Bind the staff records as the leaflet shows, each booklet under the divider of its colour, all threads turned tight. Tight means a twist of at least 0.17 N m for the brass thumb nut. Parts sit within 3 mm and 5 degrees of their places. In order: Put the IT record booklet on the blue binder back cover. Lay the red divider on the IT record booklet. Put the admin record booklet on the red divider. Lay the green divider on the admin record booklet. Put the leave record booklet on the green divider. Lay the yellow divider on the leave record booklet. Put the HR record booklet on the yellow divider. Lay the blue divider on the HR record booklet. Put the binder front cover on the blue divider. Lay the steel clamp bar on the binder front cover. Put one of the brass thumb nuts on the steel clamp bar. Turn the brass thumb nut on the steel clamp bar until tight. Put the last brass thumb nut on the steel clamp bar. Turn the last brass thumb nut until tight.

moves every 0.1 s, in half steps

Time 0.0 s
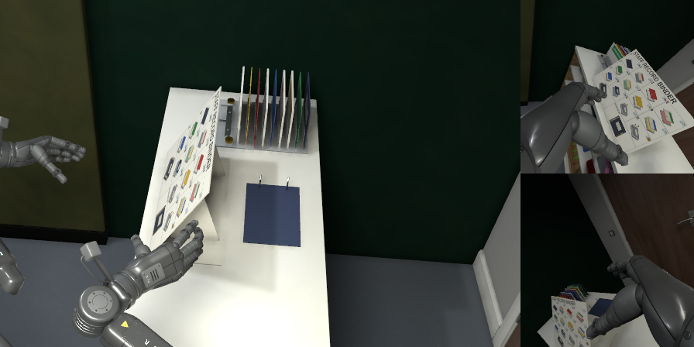C543 R479747471500531595596473509096t515488623i521606624m504606625r487607622l472604602e514770383 L414785556589541480484488402096t515512623i521394624m504394625r487393622l472396602e333832524

R499498498 L499498498
hold
Li501500500r500511501l500502501
Li502500500m501500500r500542494l502524507
R499498496 Li502500500m502500500r502563467l506554496
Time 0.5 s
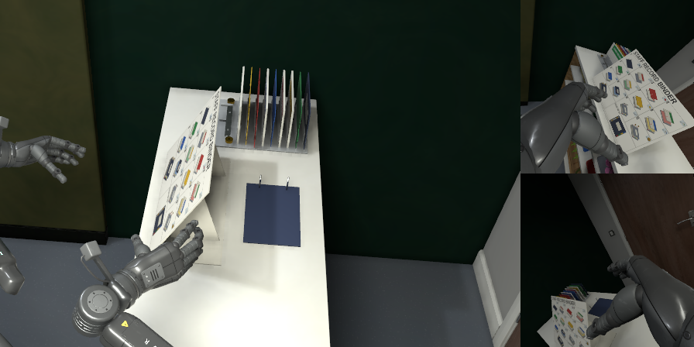C543 R479747471500531595596473509096t515488623i521606624m504606625r487607622l472604602e514770383 L414785556589541480484488402096t515512623i523395624m505394625r487424619l473412608e333832524

Lr503549448l507560468
Lr502522458l505537455
Ll501510466
Ll500500486
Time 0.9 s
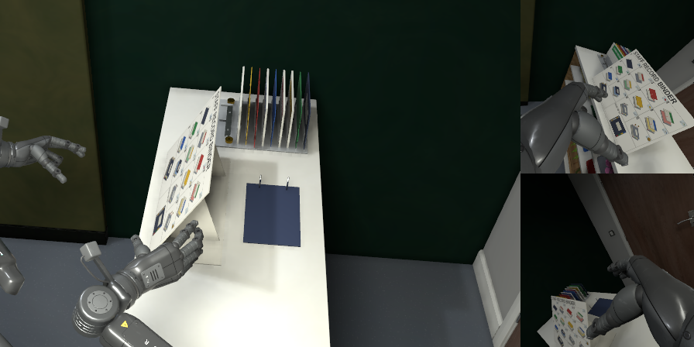C543 R479747471500531595596473509096t515488623i521606624m504606625r487607622l472604602e514770383 L414785556589541480484488402096t515512623i523394624m506394625r490461571l478462564e333832524

Lr500500498l500498495
Lr500500498l500499497
Ri501500500r500489501l500498501 Lr500500498l501500498
Ri502500500m501500500r500458494l502476507 Lr500500498
Ri502500500m502500500r502437467l506446496
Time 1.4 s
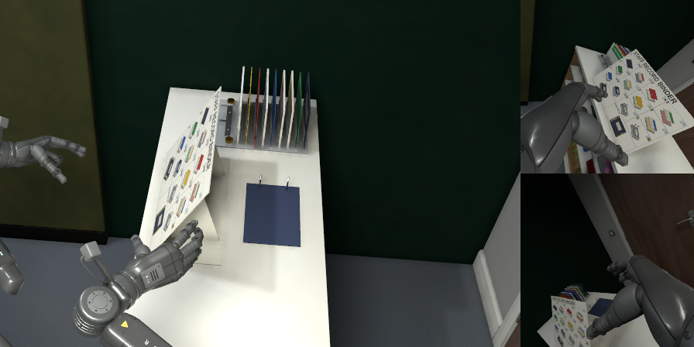C543 R479747471500531595596473509096t515488623i522605624m504606625r487589622l472597606e514770383 L414785556589541480484488402096t515512623i523394624m506394625r490461568l479461560e333832524

Rm502500500r503451448l507440468
Rl505463455 Lr500499499
Rl501490466
Rl500500486 Lr500499499
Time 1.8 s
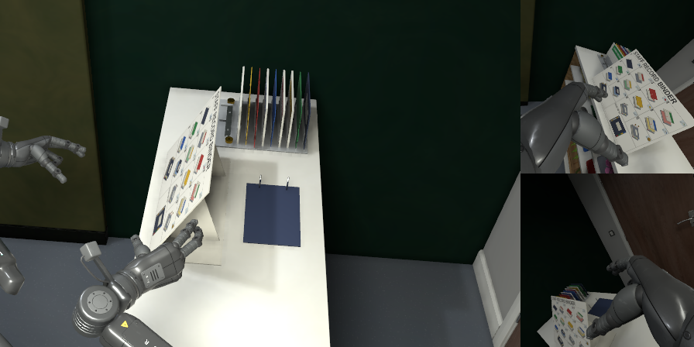C543 R479747471500531595596473509096t515488623i523606624m506606625r490540571l479538566e514770383 L414785556589541480484488402096t515512623i523394624m506394625r490460567l479461560e333832524

Rr500500495l500501494
R498490497e502510516 L499488496e494490499
R495474494502500499500r500500498e499520538 L498472494502500499500e485470496
R495454494r500500499e493524555 L496452495e477448492
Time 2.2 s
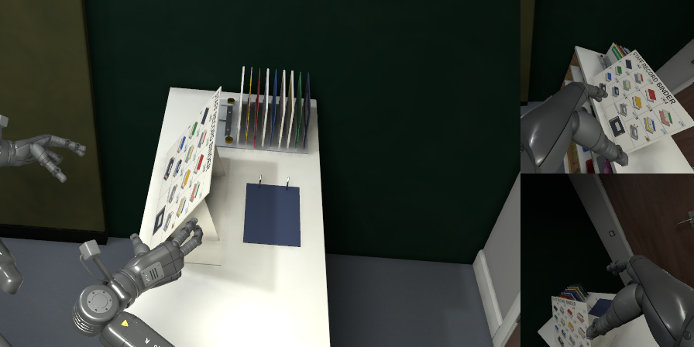C543 R479745471500531595596472509096t515488623i523606624m506606625r490540567l479539560e514772386 L414783555589541480484488402096t515512623i523394624m506394625r490460567l479461560e332830524

R495442494502500499500e487518560 L496442495e477434492
R498438497e481514562 L498436497e481430494
R502448499e478512554 L500446497e484436492
R504456502e473514550 L503454500e484442489
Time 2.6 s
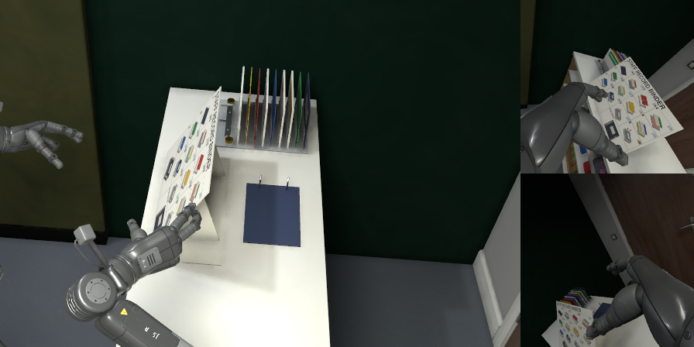C543 R478734470500531595595472509096t515488623i523606624m506606625r490540566l479539560e511775397 L413771555589541481484489402096t515512623i523394624m506394625r490460567l479461560e328816522

R505468504e469522545 L503468500e484452485
R504482502498500501500e467534549 L501484502e485468486
R503496500e476532538 L500496500498500501500
L502502499
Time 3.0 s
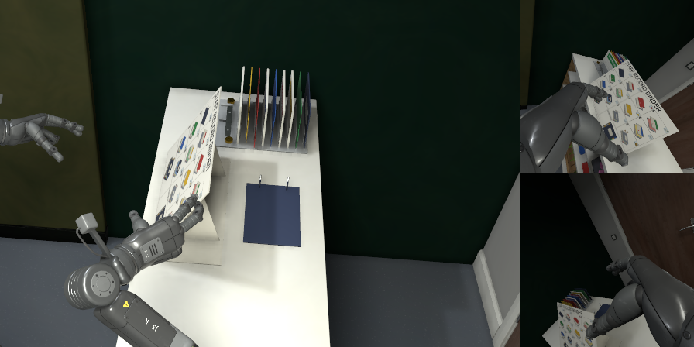C543 R479730471500532595596473509096t515488623i523606624m506606625r490540566l479539560e505780406 L414768556589541480484488402096t515512623i523394624m506394625r490460567l479461560e326810520

hold
hold
hold
R496500508503498498500t500504501i500493501m500496500 L511492502505496504500t500496501i500507501m500504500
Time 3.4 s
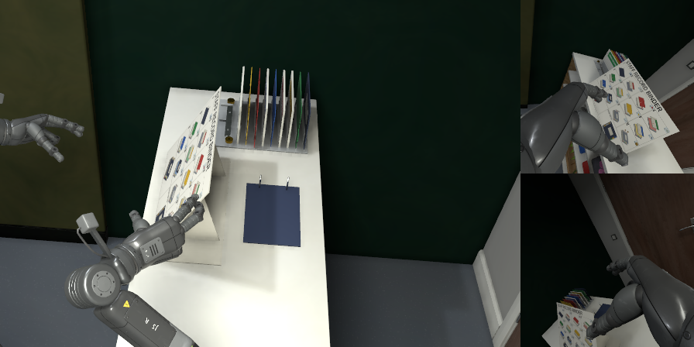C543 R479730471500532595596472509096t515488623i523606624m506606625r490540566l479539560e505780406 L414768556589541480484488402096t515512623i523394624m506394625r490460567l479461560e326810520

R493504520505496496500t500510501i500487501m500490500 L528490507510492507500t500490501i500513501m500510500
R487510540507494492500t500511501i500486501m500488500 L549486516517486512500t500489501i501514501m500512500
R483514550509490488500t500513500i501489500m500488500 L566486521522482516500t500487500i501511500m500512500
R475520561511486484500t500512500i501489500m500488500 L581486525529478519500t500488500i500511500m500512500
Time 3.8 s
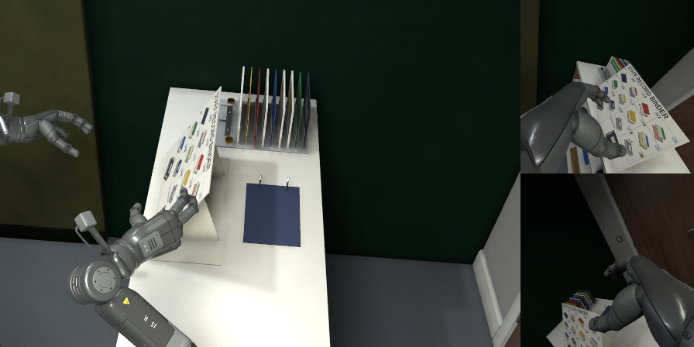C543 R477732478498528596594468512076t515500624i523590626m506593625r490540566l479539560e503784408 L422767559587549491492496400076t515500624i524410626m506407625r490460567l479461560e332805524

R472526566512480483500t500512500i500489500m500488500e487550500 L591490525536474521500t500488500i500511500m500512500
R468530564512476483500t500513500i500489500m500488500e490552493 L593494525541474522500t500487500i500511500m500512500
R467532559511474482500t500511500i500489500m500488500e489550486 L592498526547476520500t500489500i500512500m500512500
R467530552511472482500t500510500i500495500m500493500e490546480 L589504529554482519500t500490500i500513500m500512500
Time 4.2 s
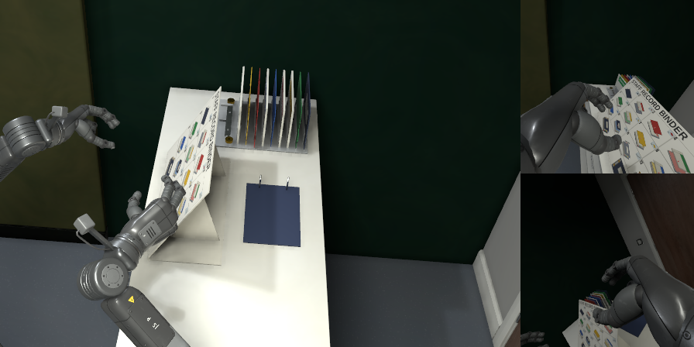C543 R470738491487522597587456522046t515516624i524575626m506578625r490540566l479539560e501794407 L439767566578560519507522403046t515484624i524425626m506422625r490460567l479461560e348800528

R467530549508468481500t500502500i500496500m500495500 L584510532559486519500t500491500i500513500m500512500
R469532543504464485500t500502500m500497500 L575516534560494517500t500491500m500512500
R471532539502462486500i500497500 L566518535560500517500t500490500i500507500
R472532533497460490500t500509499i499495499m500496499r500501498l500500498 L554520539560510517500t500490500m500505500
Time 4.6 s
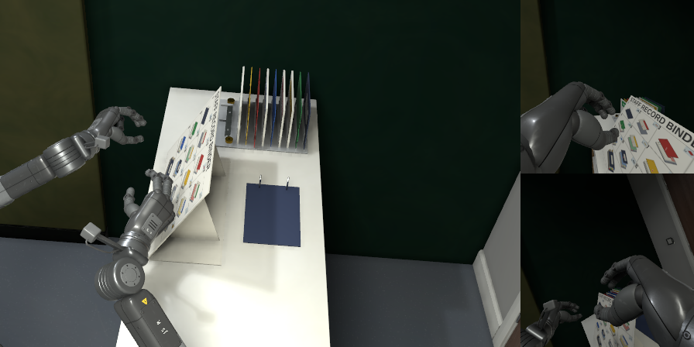C543 R464744501468521592575446539037t515520624i524571626m506572625r490540566l479539560e500800403 L454769574569556546506558419021t515473625i524438626m506437626r490460567l479461560e356801527

R471532529494458492500t500502500i500500499m500499500r500501500l501500500 L545520541557516520500t500498499i500503499m500502499r500500499e490502500
R474528522492460496500i500502500 L534518542553524521500t501493498i499505498m500506498r500500498l500499498e478490507
R475526516487462500500r500500501l500500501 L527516540550530523500t500499500i500501500m501500500r500500499l500499500e474480512
R477520510482466503500 L517514540545534527500t500493498i499503499m500502499r500500499l500500499e468468517
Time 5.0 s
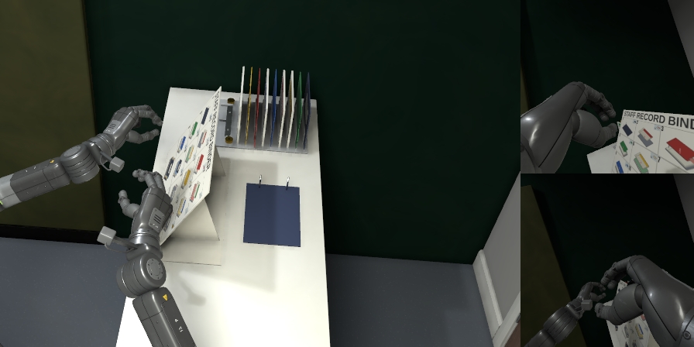C543 R458750505448526581562446557033t515523624i524571625m506571625r490541566l479539560e503797398 L461772582568548555490581442009t516466623i523443625m506441624r490460565l479461559e353800528

R479516506479472506500 L509510538540536530500t501488496i499505498m500504498r500500497l500500498
R482514503478478507500 L497506537533534535500t499501501i500498501m500500501r500500501l500500501
R481512502473480507500e516436495 L488502531529530536500t500502501i500498501m500499501r500500501l500500501
R482508499468484507500 L480496527521520534500t500497499i500501499m500502499r500499499l500500499
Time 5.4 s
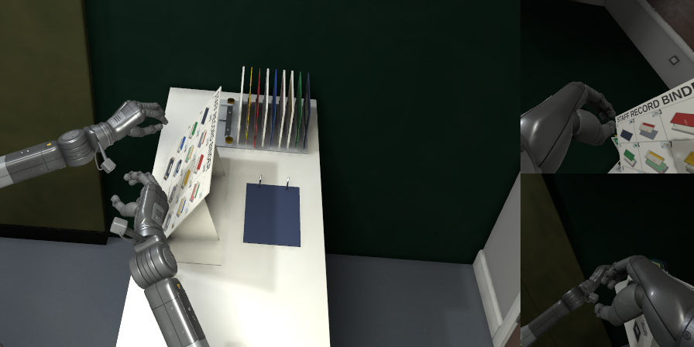C543 R453755506432535564551459576034t515522624i524572625m506571625r490540566l479539560e507786396 L463776590569551551458586472006t515463623i523443625m506442625r490460565l479461559e347788532

R479504496463486507500 L477494522515510534500t500503501i501498500m500499500r500500501l500500501
R480504493459488508500 L475494516508500534500m500498501r500500501
R478504491456488511500 L469494515506494535500
R479500488453490510500 L456492518502486536500
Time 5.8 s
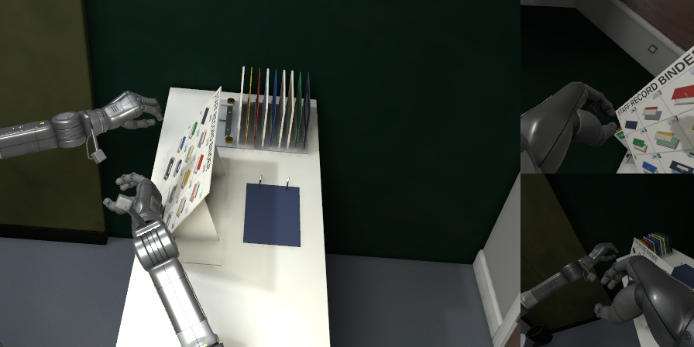C543 R450756505425546547545484588034t515522624i524572625m506571625r490540566l479539560e508775398 L458775594558561554438576480009t515465624i524441625m506441625r490460566l478461560e342768534

R478500487451492511500 L442492523499480538500
R479496486450494510500e495472524 L420488530493474538500e477394482
R479498486450494510500e489452536 L402486536489472536500e471406481
R482496486452496509500 L385484540484470529500e463426477
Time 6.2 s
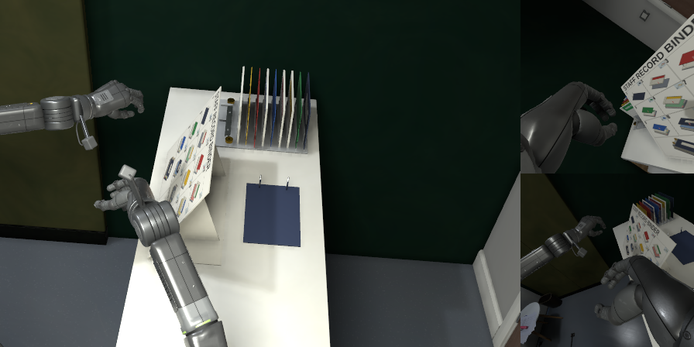C543 R445757502419552527541517590034t515522624i524572625m506571625r490540566l479539560e506766405 L443774600533574558426559467010t515465624i524441625m506441625r490460566l478461560e337749532

R482496486450498507500 L379486542479468526500
R482494486450500507500 L373478540475466523500
R482494486450502507500 L372478535471466521500e467488489
R483496488452504509500 L370476529467468519500e470492490
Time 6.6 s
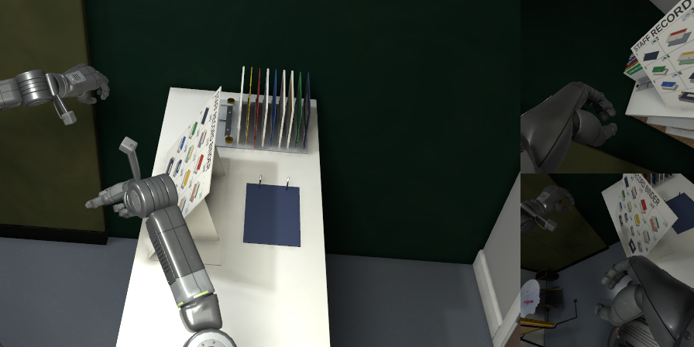C543 R442756499416554509539547579034t515522624i524572625m506571625r490540566l479539560e503757412 L417772608508586550428540443010t515465624i524441625m506441625r490460566l478461560e329742528

R483496488453504507500 L368474523465468516500e477492492
R484494489454504505500 L368468516464470515500
R484494489456506505500 L370470509464472515500
R487494492461506504500 L382472503466476511500
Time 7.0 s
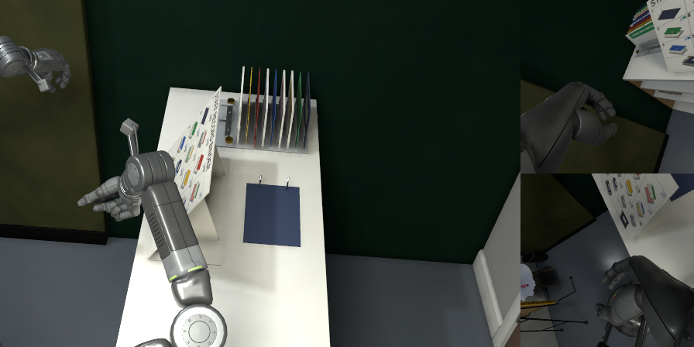C543 R438756497414551496539571559034t515522624i524572625m506571625r490540566l479539560e497750419 L391767612492596528439517423010t515465624i524441625m506441625r490460566l478461560e325740526

R490496493468506504500 L399476498470480507500
R494494492476504501500 L422482496476486505500
R495496494483504500500 L446486495485490504500
L471490494491496502500
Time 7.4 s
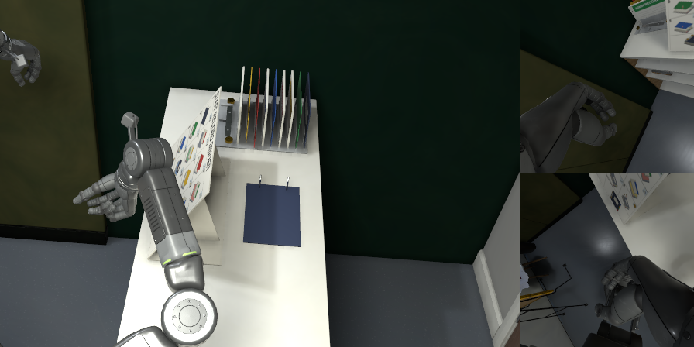C543 R437755496413548489539581544034t515522624i524572625m506571625r490540566l479539560e494747423 L375764611486598511447502415010t515465624i524441625m506441625r490460566l478461560e323739526

hold
hold
hold
hold
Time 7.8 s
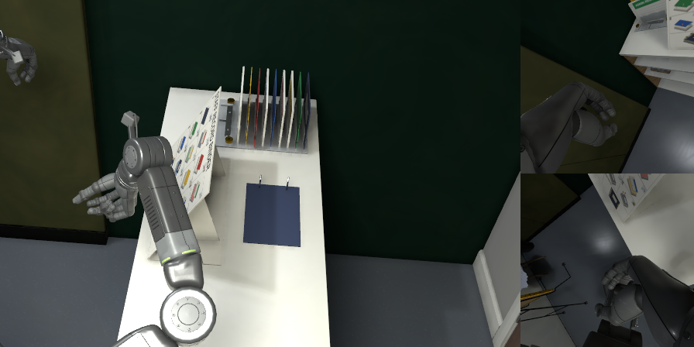C543 R437755496413548489539581543034t515522624i524572625m506571625r490540566l479539560e493747423 L373764611486599509447500415010t515465624i524441625m506441625r490460566l478461560e323739526

hold
hold
R500496493 L501494494
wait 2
L499496496
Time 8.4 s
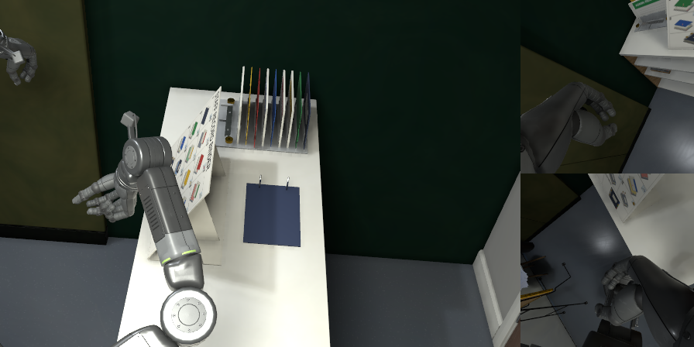C543 R437755496413548489539581543034t515522624i524572625m506571625r490540566l479539560e494747423 L373763610486599509447500415010t515465624i524441625m506441625r490460566l478461560e323739525

hold
hold
B500501499
B501505496
B503510491
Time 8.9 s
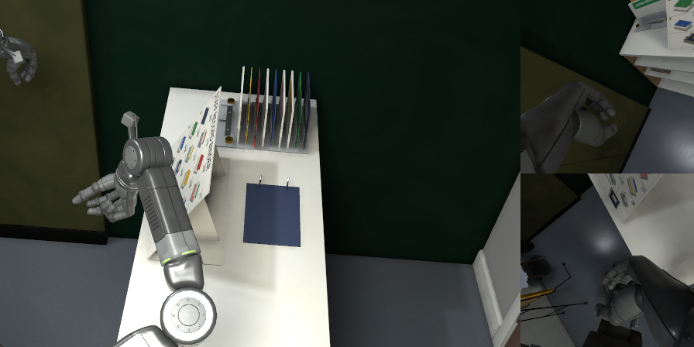C543 R437755496413548489540581543034t515522624i524572625m506571625r490540566l479539560e493747423 L373763611486599509447500415010t515465624i524441625m506441625r490460566l478461560e323739526

B505515486
B507521481
R500500500498500501500 B508526476
R499498498 B510531471
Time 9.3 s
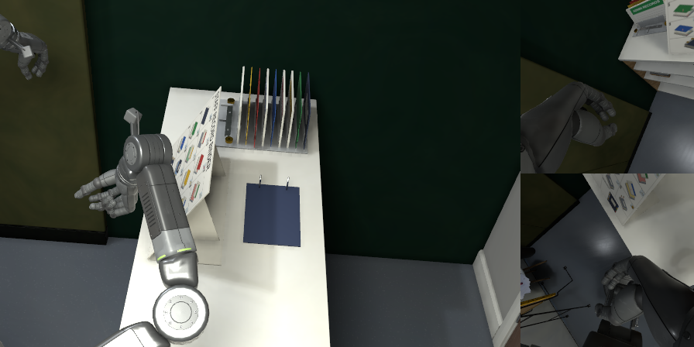C543 R437755500412548494542581540034t515522624i524572625m506571625r490540566l479539560e490747425 L380763618487599510442500418010t515465624i524441625m506441625r490460566l478461560e326739536

B511535467
B513540463
B514544459
B516548456
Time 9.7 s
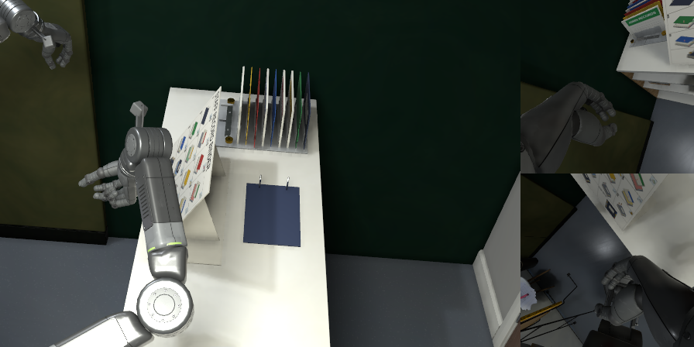C543 R438755509412547503545582536034t515522624i524572625m506571625r490540566l479539560e483747429 L393763632488599511434500425010t515465624i524441625m506441625r490460566l478461560e331739556

B517552452
B518555449
B520558446
B521559445
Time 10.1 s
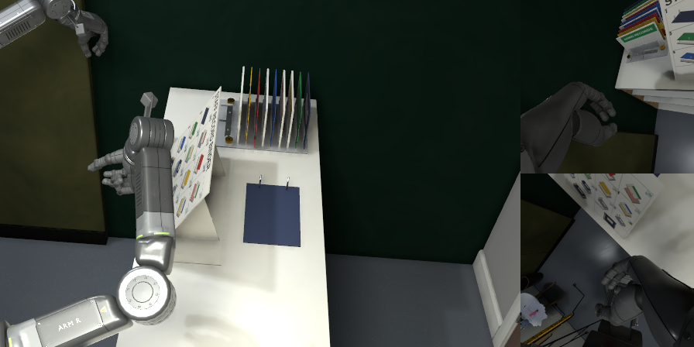C543 R440755519413547514549582530034t515522624i524572625m506571625r490540566l479539560e474747435 L412764647489599512425500433010t515465624i524441625m506441625r490460566l478461560e342739583

B522562442
B522564440
B522565439
B522565440
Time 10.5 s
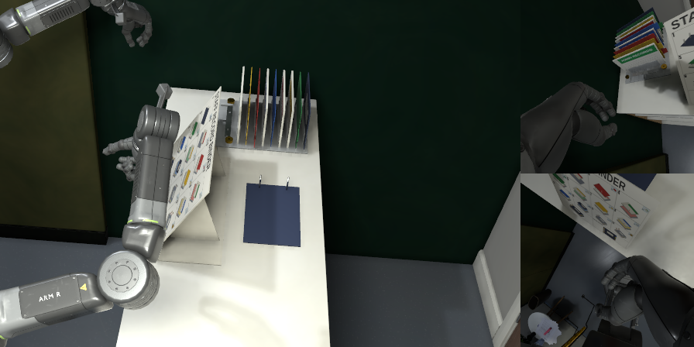C543 R446755532417547528554582521034t515522624i524572625m506571625r490540566l479539560e465747443 L439763662491599514415500447010t515465624i524441625m506441625r490460566l478461560e360739611

B523566439
B523565438
B523565439
B522564440
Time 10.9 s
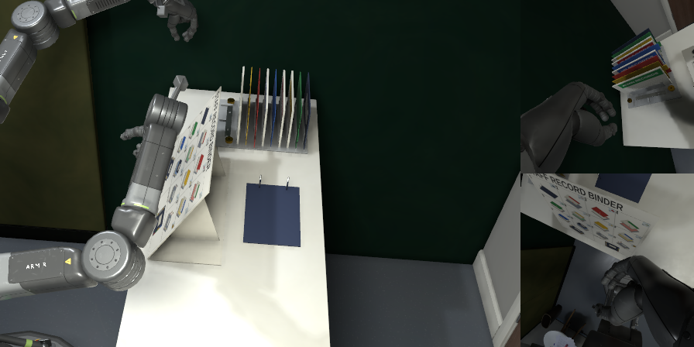C543 R455755545424547544557582510034t515522624i524572625m506571625r490540566l479539560e457747453 L474763675494599516407500464010t515465624i524441625m506441625r490460566l478461560e383739637

B522563442
B521560443
B520559445
B519555448
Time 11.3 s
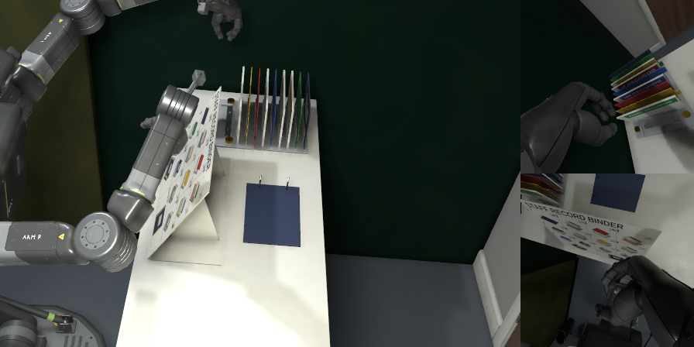C543 R464755556432547556557582501034t515522624i524572625m506571625r490540566l479539560e451747464 L504764680497599516402500480010t515465624i524441625m506441625r490460566l478461560e408739658

B518553451
B516549454
B515546458
B514542461
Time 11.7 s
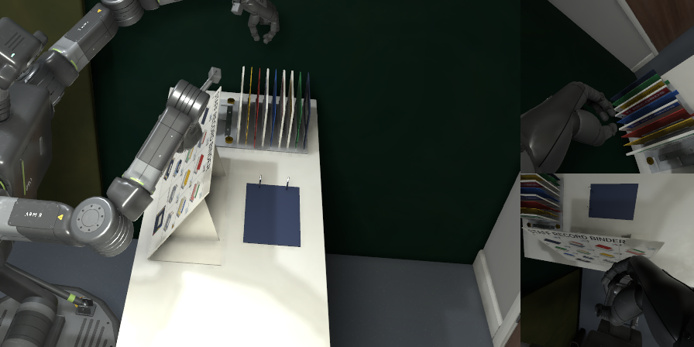C543 R473755562440547565557582493034t515522624i524572625m506571625r490540566l479539560e448747474 L530764681499599517400500494010t515465624i524441625m506441625r490460566l478461560e431739672

B512537466
B510533469
B508528474
B507523478
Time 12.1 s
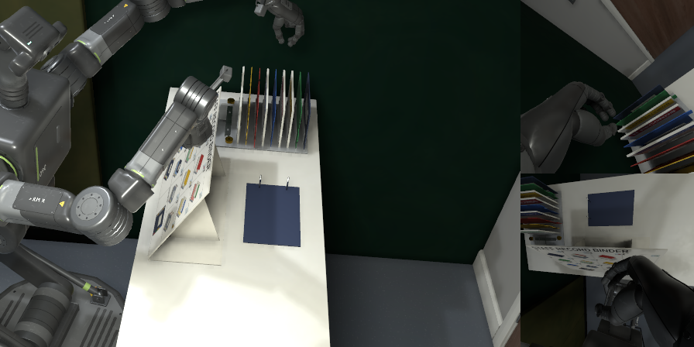C543 R480755566446547570556582488034t515522624i524572625m506571625r490540566l479539560e446747480 L546764679501599517400500503010t515465624i524441625m506441625r490460566l478461560e448739679

B506517484
B504512489
B502507494
hold
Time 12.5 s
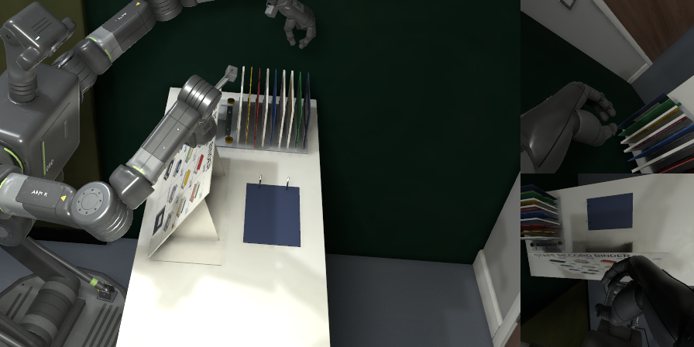C543 R483755567449547572556582486034t515522624i524572625m506571625r490540566l479539560e446747483 L553764678501599517400500506010t515465624i524441625m506441625r490460566l478461560e454739681

hold
hold
hold
hold
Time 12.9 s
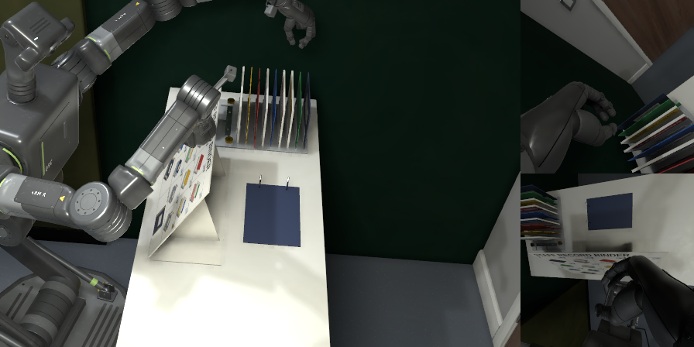C543 R482755567449547572556582486034t515522624i524572625m506571625r490540566l479539560e446747483 L553763678501599517400500506010t515465624i524441625m506441625r490460566l478461560e454739681

hold
hold
hold
L493524500497498500500
